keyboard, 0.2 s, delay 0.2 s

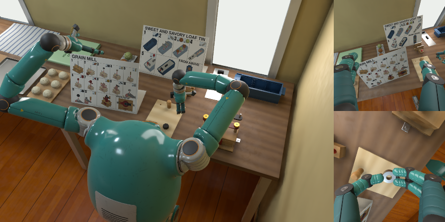R 16 1210 1001, -1 100 -1, 13 -1 -99, 17, tips 0 -19 129, 12 14 131, -12 15 131. L -390 827 1075, 35 61 71, 81 18 -56, 126, tips 0 75 145, 12 -74 147, -12 -74 147. Base. Camera 1338, -3 77 63, 100 4 0

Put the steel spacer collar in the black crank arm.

R> d32 r28 s14 e15 x15
